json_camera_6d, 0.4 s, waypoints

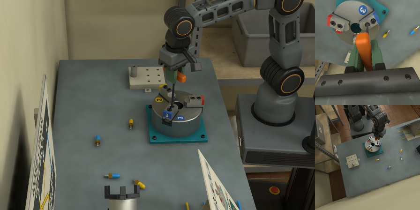R 52 -88 1597, -5 78 63, -74 40 -55, 17. Base. Camera 1162, 5 -78 -63
{"arm": {"position": [0.052, -0.088, 1.597], "rotation": [0.676, 0.487, -0.553, -0.736, 0.397, -0.549], "gripper": 0.017}, "base": [0.000, 0.000, 0.000]}

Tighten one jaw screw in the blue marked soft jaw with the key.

{"arm": {"position": [0.052, -0.088, 1.597], "rotation": [-0.202, 0.606, -0.770, -0.979, -0.157, 0.132], "gripper": 0.000}, "base": [0.000, 0.000, 0.000]}
